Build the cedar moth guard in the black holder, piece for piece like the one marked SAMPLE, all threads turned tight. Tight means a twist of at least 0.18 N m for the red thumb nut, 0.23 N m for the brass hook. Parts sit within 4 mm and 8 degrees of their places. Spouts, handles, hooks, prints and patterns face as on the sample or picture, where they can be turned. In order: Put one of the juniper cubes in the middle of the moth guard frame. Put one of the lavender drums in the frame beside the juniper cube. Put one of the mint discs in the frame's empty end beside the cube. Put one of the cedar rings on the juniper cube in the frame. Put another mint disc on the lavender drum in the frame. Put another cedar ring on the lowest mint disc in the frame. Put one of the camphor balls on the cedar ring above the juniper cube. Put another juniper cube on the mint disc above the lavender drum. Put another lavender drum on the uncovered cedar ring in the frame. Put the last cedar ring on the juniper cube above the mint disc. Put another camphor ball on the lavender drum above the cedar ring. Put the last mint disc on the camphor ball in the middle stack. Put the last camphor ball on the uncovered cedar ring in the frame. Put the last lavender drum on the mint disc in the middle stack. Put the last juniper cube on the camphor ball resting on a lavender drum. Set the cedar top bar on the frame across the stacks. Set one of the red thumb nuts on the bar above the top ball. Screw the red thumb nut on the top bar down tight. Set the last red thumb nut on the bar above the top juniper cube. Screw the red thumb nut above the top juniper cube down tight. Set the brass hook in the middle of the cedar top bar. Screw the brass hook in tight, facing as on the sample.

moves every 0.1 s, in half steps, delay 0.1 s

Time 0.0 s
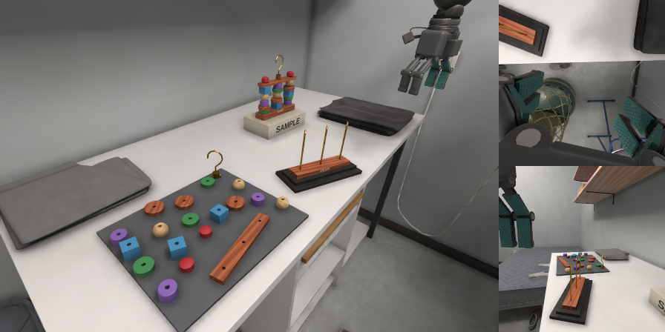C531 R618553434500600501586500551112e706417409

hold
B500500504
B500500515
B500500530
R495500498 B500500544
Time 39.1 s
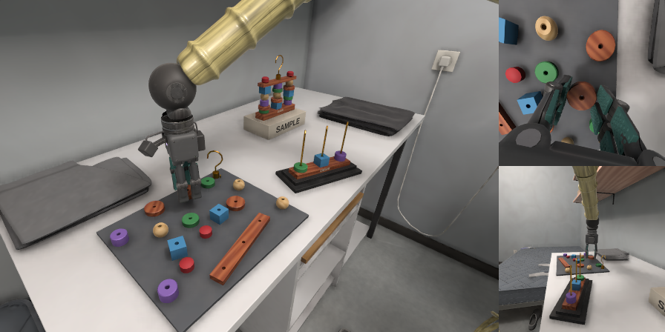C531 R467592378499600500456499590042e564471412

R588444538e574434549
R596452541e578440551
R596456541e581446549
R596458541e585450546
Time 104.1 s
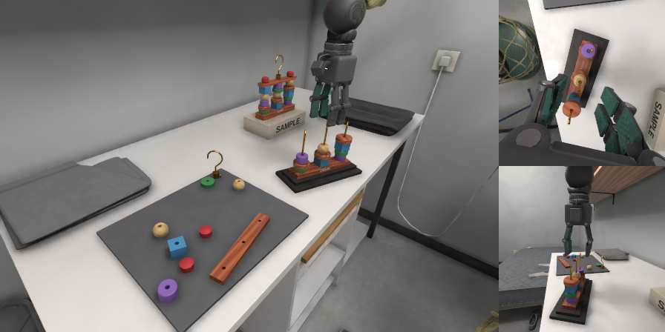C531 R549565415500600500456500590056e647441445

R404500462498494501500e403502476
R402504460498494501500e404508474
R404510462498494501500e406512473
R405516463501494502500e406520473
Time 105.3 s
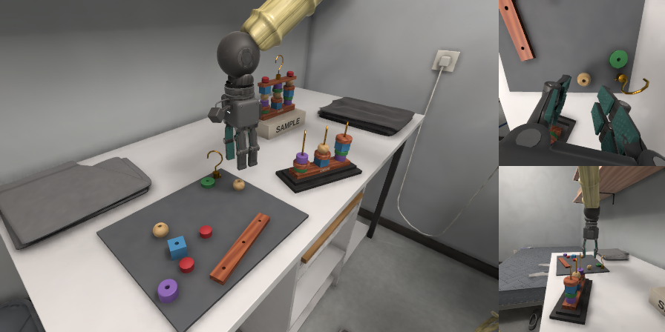C531 R495588393501600500447501585045e585459426

R496544498
R500520500
R501508502
hold
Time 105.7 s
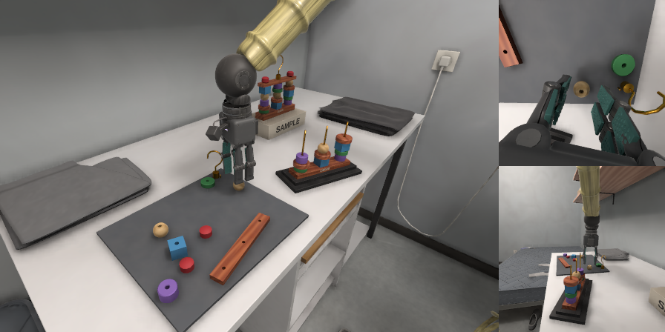C531 R494594392500600500447500585045e582462426

R500500500
R500502500
R502514499e497512505
R502530499
R501538502
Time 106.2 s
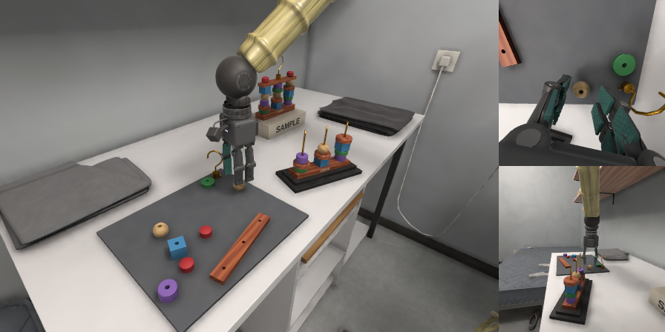C531 R494595392500600500447500585045e582463426

R500534500
R502520499
R502506499
hold
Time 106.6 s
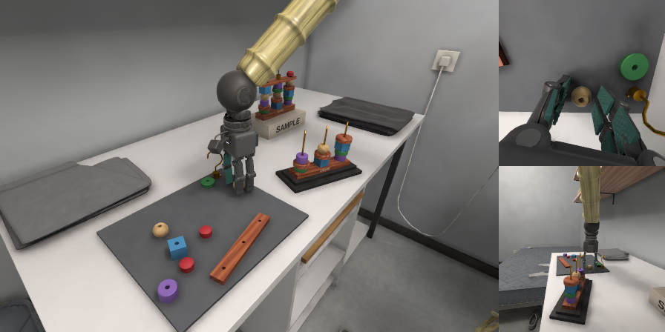C531 R494602393500600500447500585045e579467426

R502498499500500500472
hold
R499500498
hold
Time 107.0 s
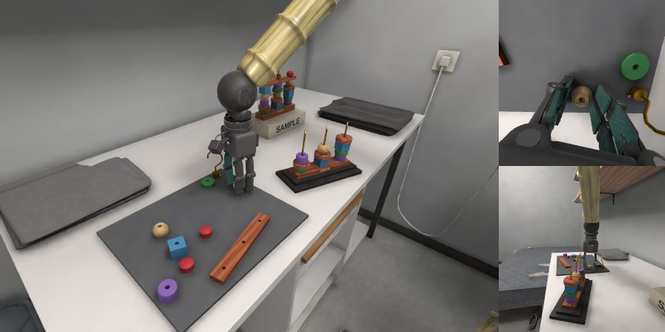C531 R494602393500600500447500585029e579467426

hold
R500500500
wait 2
R500484500
R503464500
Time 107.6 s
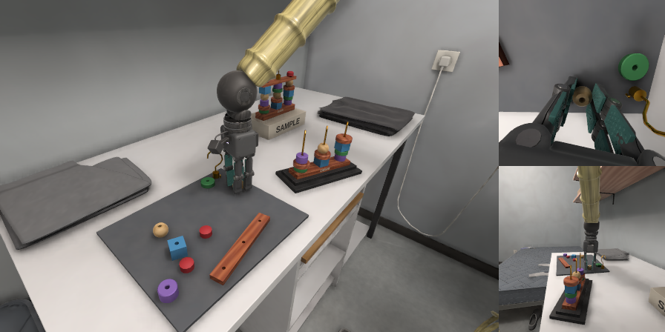C531 R494602393500600500447500585027e580466426

R514436504e535464510
R529418509e553452518
R548412516e569442522
R566418522e583440526
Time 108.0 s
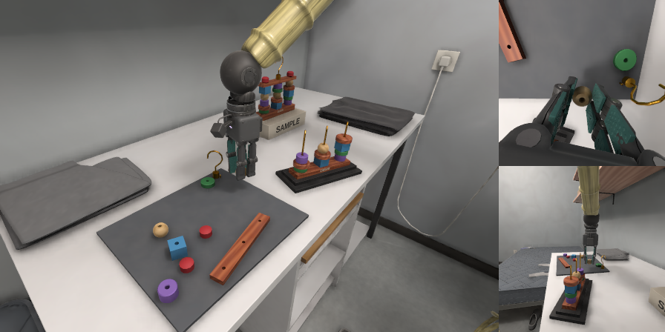C531 R498588394500600500447500585027e590456429

R578426526500504500500e590446528
R583434529502508499500e594450527
R587440531500510497500
R590442531500510497500
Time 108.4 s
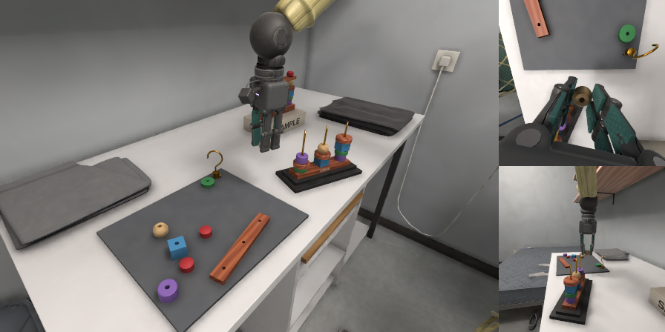C531 R515572400499600500451499587027e611444435

R589448529499510498500
R582458527
R561484522500504497500e563492517
R536506514
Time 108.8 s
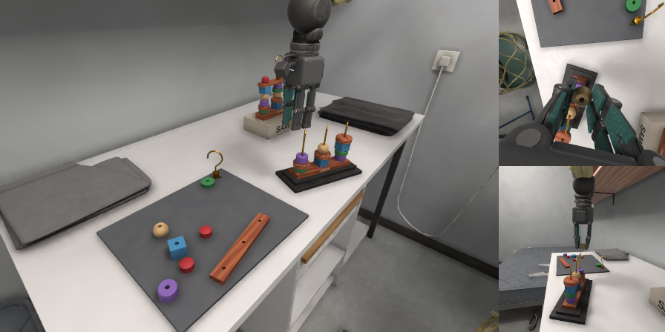C531 R532563405499600500455500589027e627439438

R515512505
hold
hold
hold
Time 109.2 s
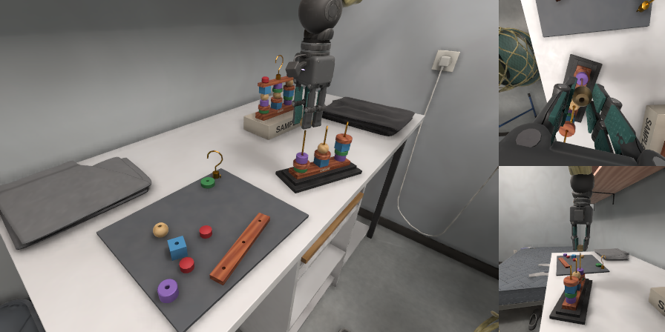C531 R537564407500600500456500590027e631439440

R500510500
R500520500
R500530500
R500540500
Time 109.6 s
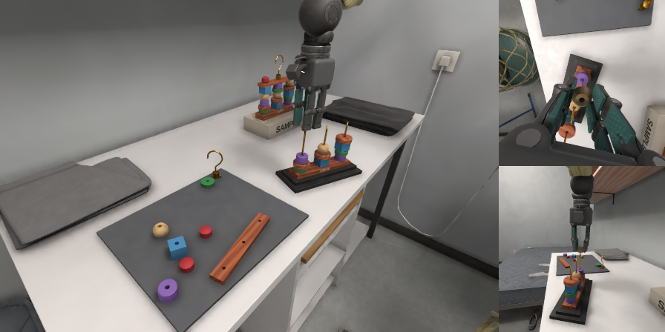C531 R537567407500600500456500590027e629440440

R500556500e472522508
R499568498e465528509
R499562498e467524505
R502546499e476518502
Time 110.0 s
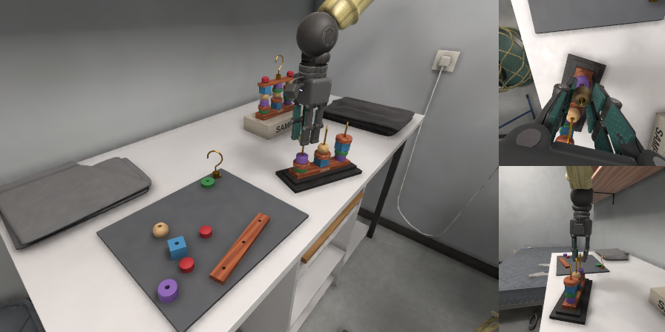C531 R537579407501600500456500590027e621446441

R502522499
hold
hold
R500498500500500500515
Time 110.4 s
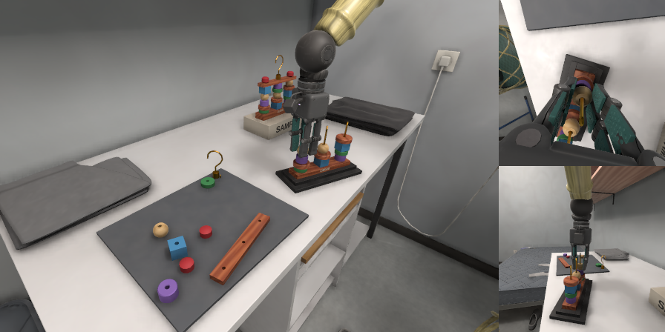C531 R537584407500600500456500590027e620447441

hold
hold
hold
hold
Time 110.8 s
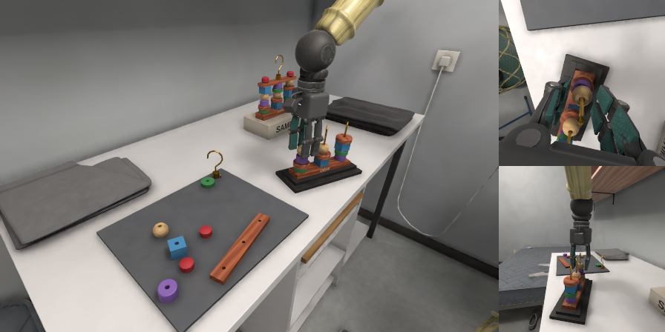C531 R537584407500600500456500590042e620447441

hold
R499484498
R497466497
R488444489
R476434481500498500500e510478487
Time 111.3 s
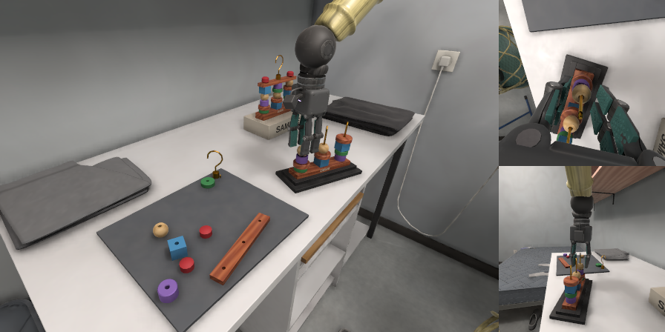C531 R536579407500600500456500590042e622444440

R450450467500494500500e480488483
R434480457500486500510e444502477
R421498452500476500500e427514476
R420504456500468500500e426524479
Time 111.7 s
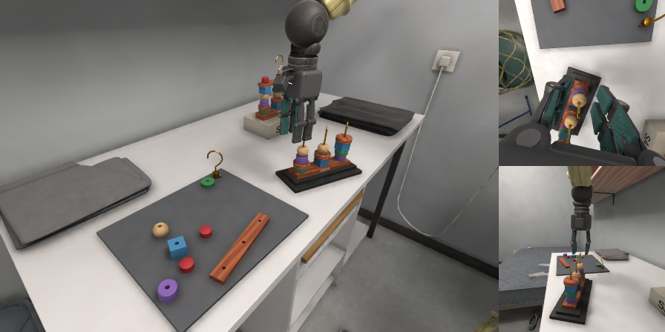C531 R525570399500600500450500586053e613443435

R418506463500464500500e429532482
R416506470498464501500e432536485
R411508479500464503500e436538487
R411508489500464503500e439542487
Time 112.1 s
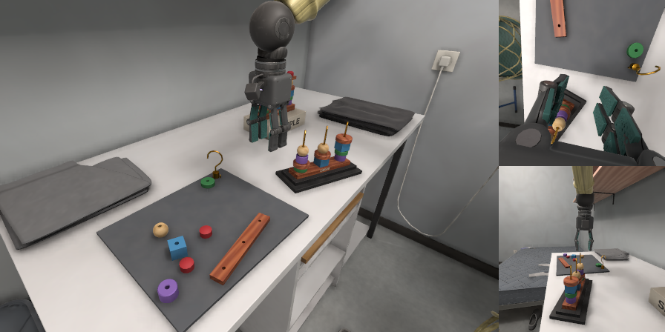C531 R507571392501600500429501570052e598451432

R411508500500464503500e443548489
R410508512500464500500e447550490
R412510520500464500500e450552491
R415516523500464503500e452554491
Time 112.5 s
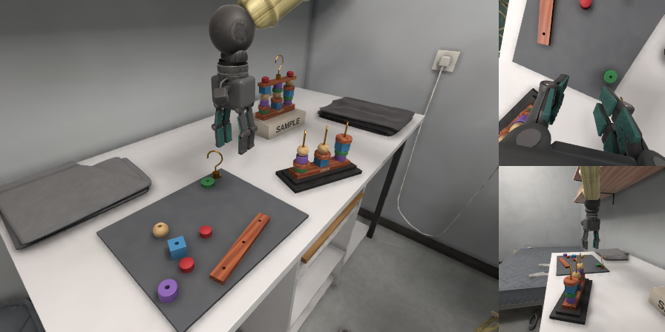C531 R487573392501600500413501548052e586461429

R426534521500466503500e455556491
R443552517500470503500e457558493
R469570510501478502500e469554498
R491576505501488502500
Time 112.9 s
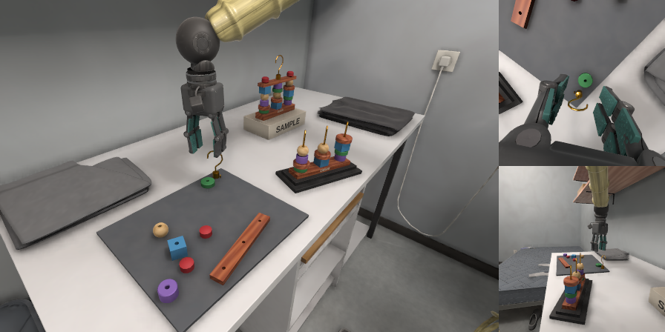C531 R474580396501600500404501528052e578471427

R501564502
R502542499500498503500
R500520500
hold
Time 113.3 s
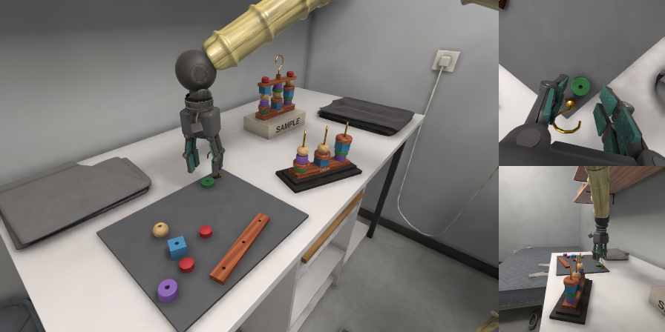C531 R473594396500600500403500522052e574479427

hold
R502500499
hold
hold
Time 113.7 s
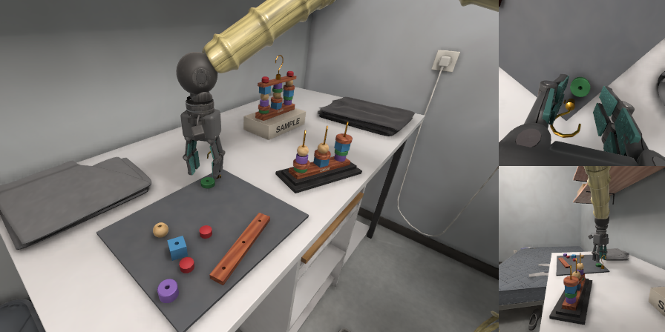C531 R473594396500600500403500522052e574479427

R502516499
R504532499
R504542499e491526502
R502536499e494522502
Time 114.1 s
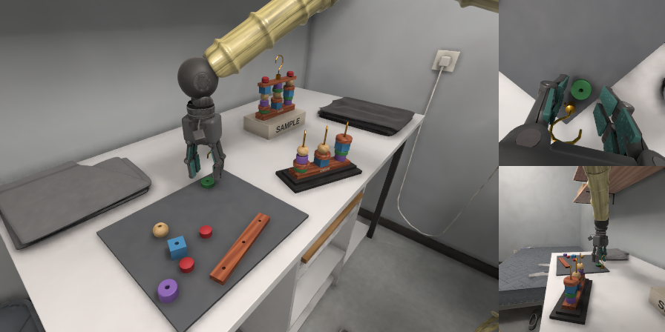C531 R473597396500600500403500522052e573481427

R502522499e494514500
Re497504500
hold
R500498500500500500472
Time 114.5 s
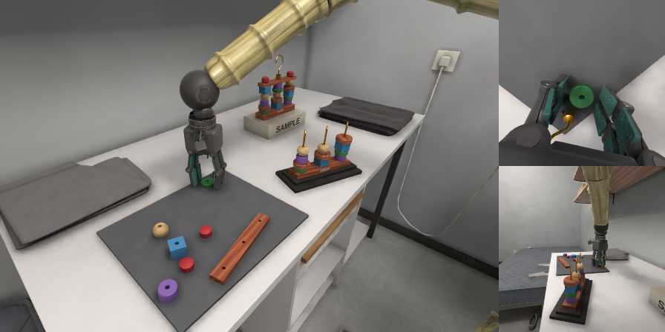C531 R473603396500600500403500522052e572484427

hold
hold
hold
hold
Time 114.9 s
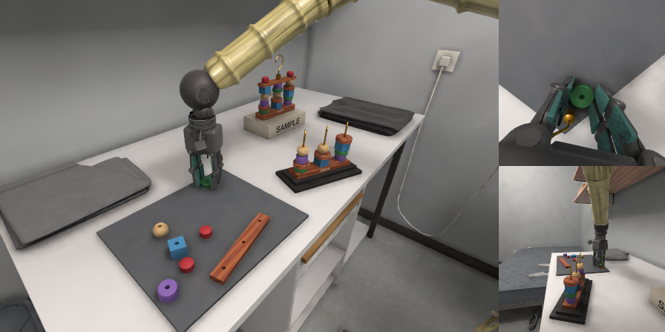C531 R473602396500600500403500522034e572484428

hold
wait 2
R500484500
R500466500
R500438500
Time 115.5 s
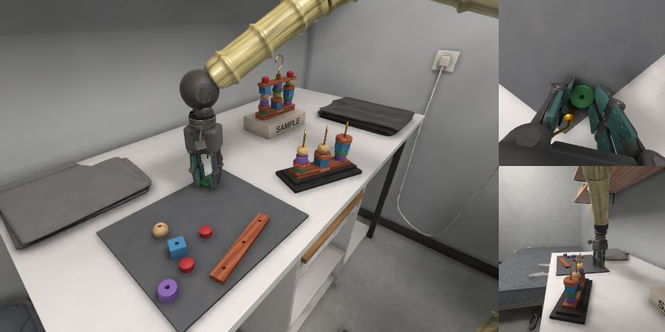C531 R473600396500600500403500522034e573482428

R502418499e521458503
R507402499e529450506
R520402504e538446510
R543416510502502499500e551446519
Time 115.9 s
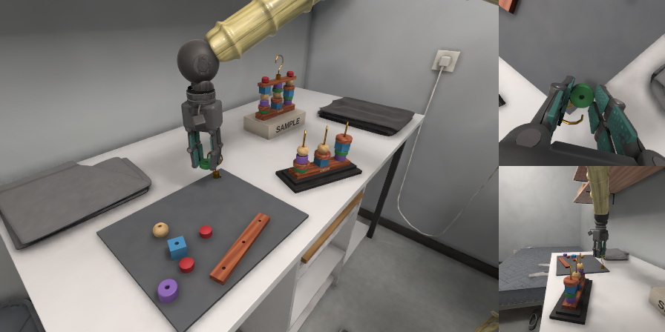C531 R475582396499600500403499522034e580471429

R566434515502506499500
R581454517499516498500
R585466519499526498500
R589478521499532498500
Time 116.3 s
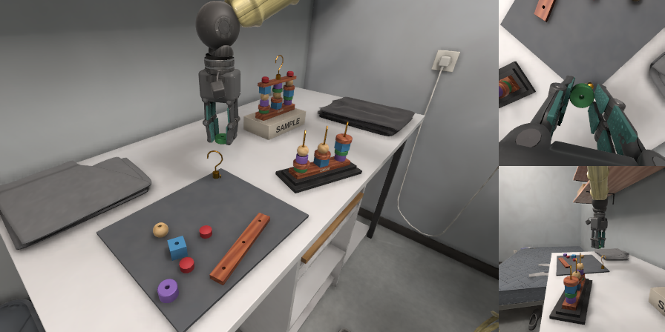C531 R489569400499600500405499530034e595459435

R591484519500536497500e575462525
R591488519500536497500e575468525
R591488522500536497500e575468523
R589486521499536498500e578468520
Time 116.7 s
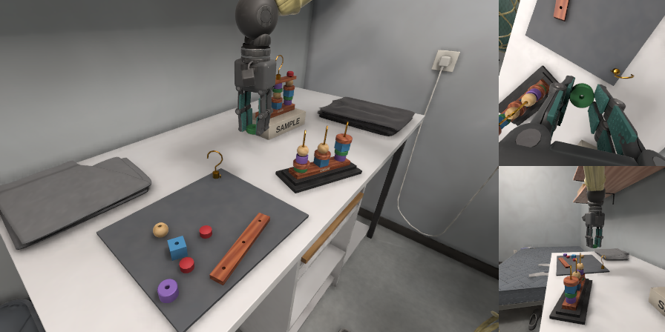C531 R508566404499600500416499554034e611451440

R591486519500538500500e581470517
R592488521502538499500e581474515
R592488521500536497500
R589488521500536497500
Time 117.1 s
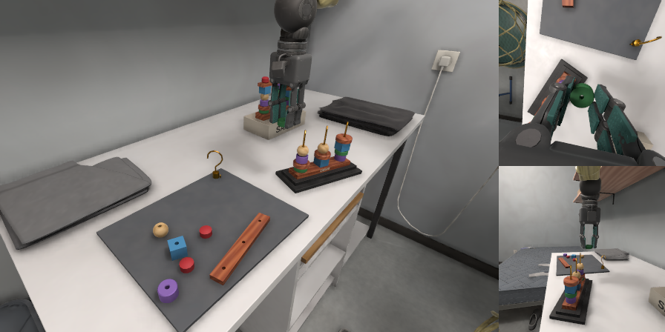C531 R526563408499600500431499573034e625447443

R588488519500536497500
R584494518500530497500e581490512
R575504517499522498500e573500514
R553516512500512500500e545506512
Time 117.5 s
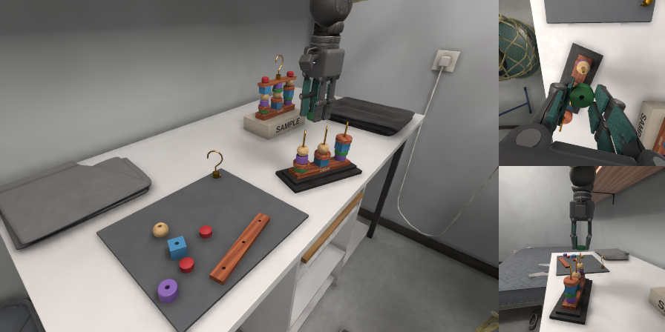C531 R544561413500600500451500587034e643443445

R529520506502506499500
R510514502
R502504499
hold
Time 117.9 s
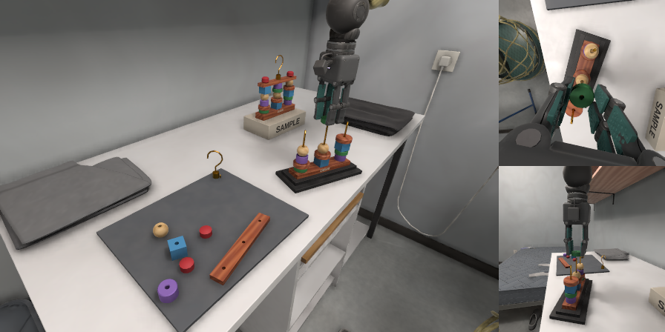C531 R552564415500600500457500590034e649443447

hold
R500508500
R500518500
R500524500
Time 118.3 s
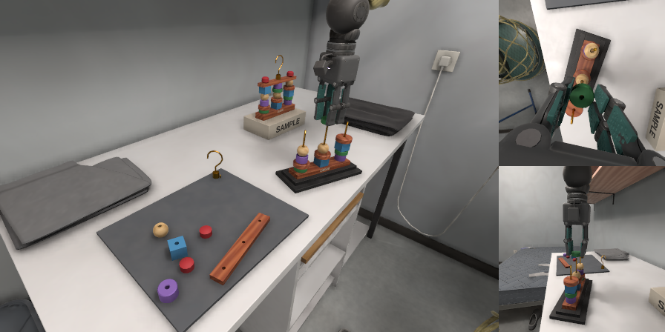C531 R552566415500600500457500590034e648444447

R500528500
R500542500e481520509
R499554498
R500550500
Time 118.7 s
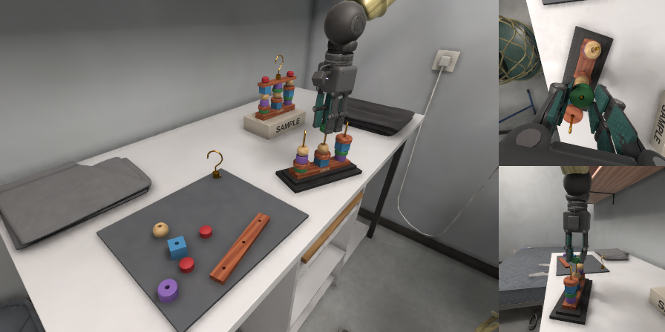C531 R552572415500600500457500590034e645446448

R499536498
R500518497
R502504499
hold
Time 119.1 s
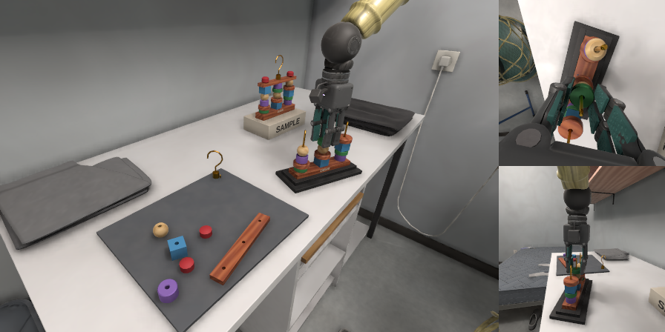C531 R552580415500600500456500590034e641449449

hold
R499500498500500500514
hold
hold
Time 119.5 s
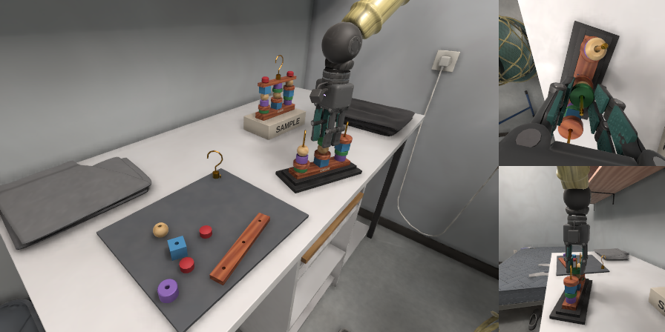C531 R552580415500600500456500590047e641449449

hold
hold
hold
R500482500
R499464498
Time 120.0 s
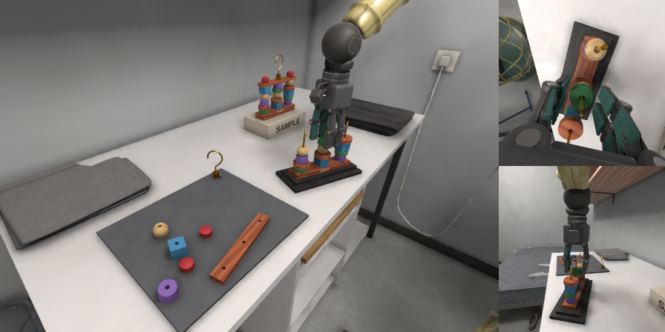C531 R552579415500600500456500590048e641448448

R487440490e519482494
R472428479
R446436465
R426458451e434478470
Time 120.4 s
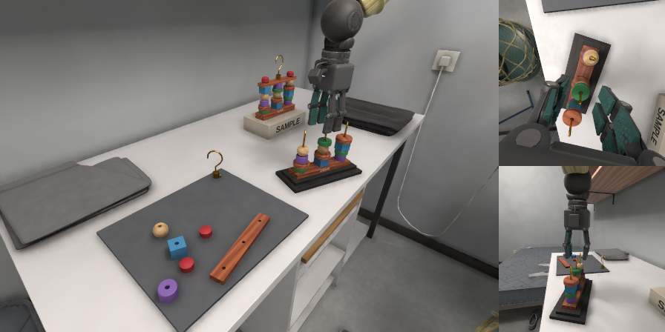C531 R546565411499600500456499590048e641442445

R414484442
R411502442500500500497
R412516441e398506464
R412524441498500501500
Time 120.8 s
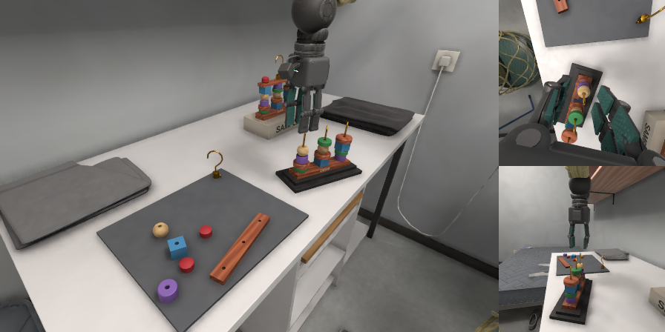C531 R527565398501600501456500590045e620441437

R413528443
R411528442e402520460
R411528442e407526459
R413530443e410530456
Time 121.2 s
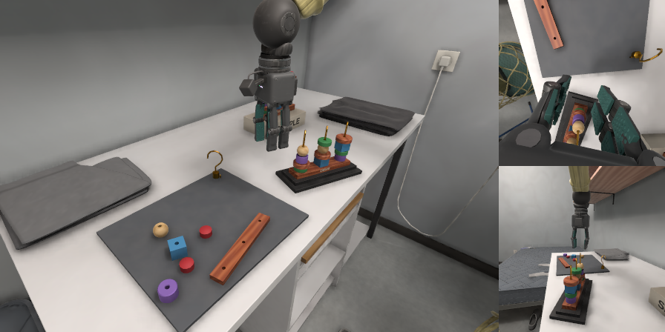C531 R508570386501600500456500590045e598445428

R413530443e413532454
R411528442e416534451
R411528442e419538449
R412530444e422542449
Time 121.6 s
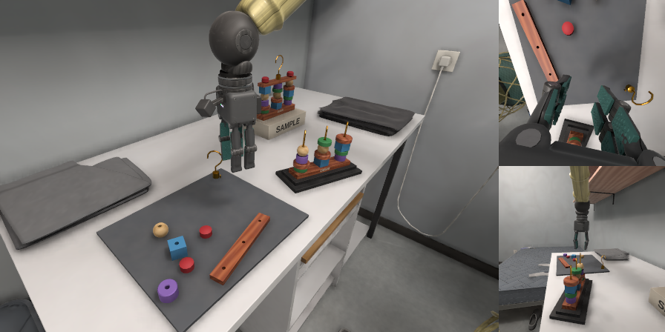C531 R490576373501600500456500590045e580453417

R412530444e425544446
R412530444e428546444
R412530444e429550442
R412532444e433554441
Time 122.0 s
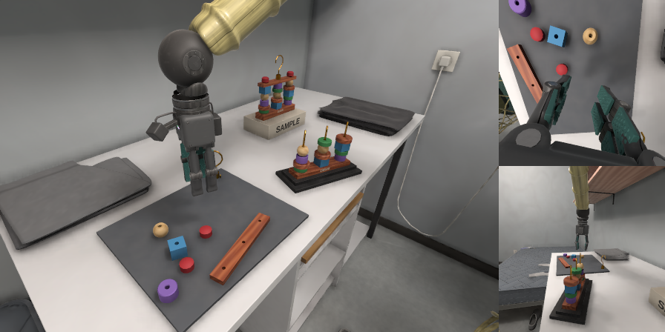C531 R473582362501600500456501590045e567461408

R419538449e438558443
R432544458e447556448
R455542473e464544465
R478536487e479532481
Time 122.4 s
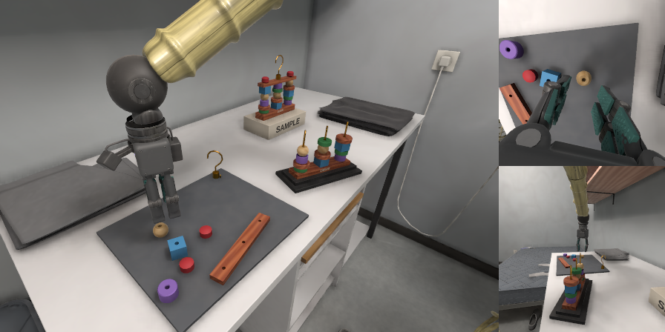C531 R457591351501600500456501590045e552475394

R493520498e490516495
R498506501
hold
R500500500
R500502500
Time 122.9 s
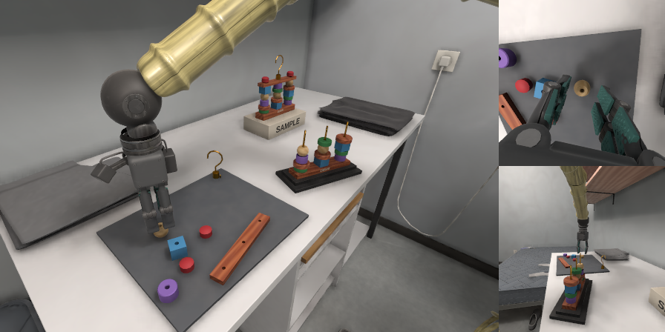C531 R455594351500600500456500590045e551477394

R500516500
R499532498
R499540498
R500536500
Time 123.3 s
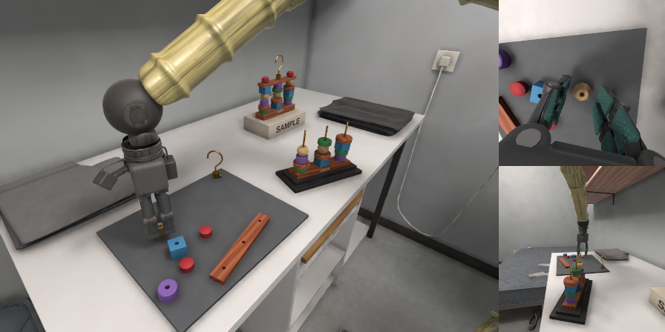C531 R455598350500600500456500590045e550479393

R500520500
R500506500
R500500500
R500500500500500500472
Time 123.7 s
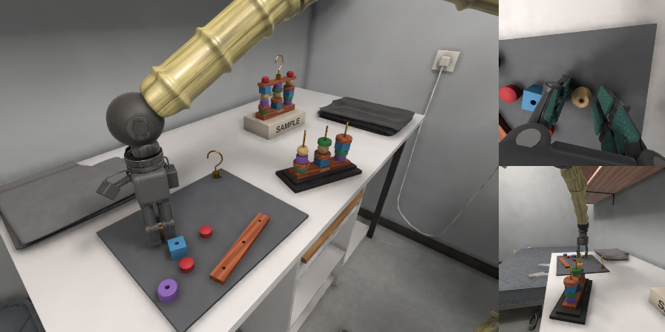C531 R455602351500600500456500590045e549482393

hold
hold
hold
hold
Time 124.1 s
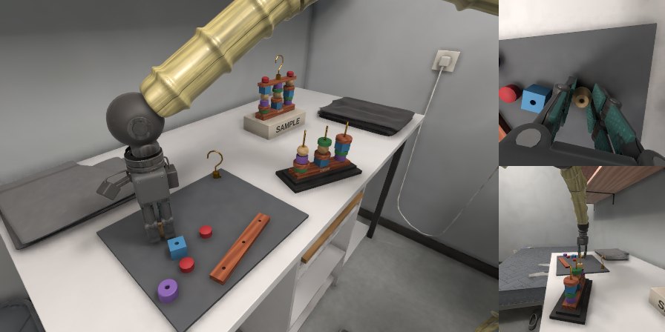C531 R455602351500600500456500590027e549482393

hold
R500482500
R503460500e511476506
R511432504e520458514
R526416509e532440522
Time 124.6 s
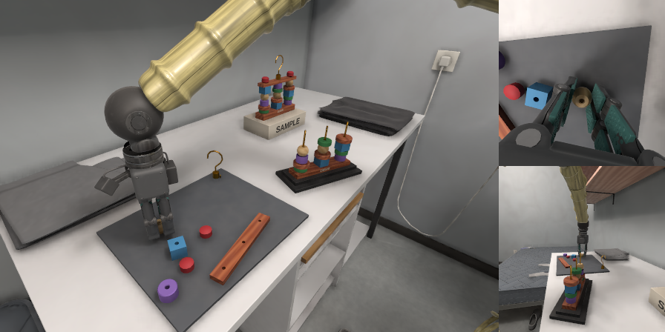C531 R456597351500600500456500590027e551477394

R553418518e548426535
R579434527e560424546
R595452534e567430553
R604466537e568440555
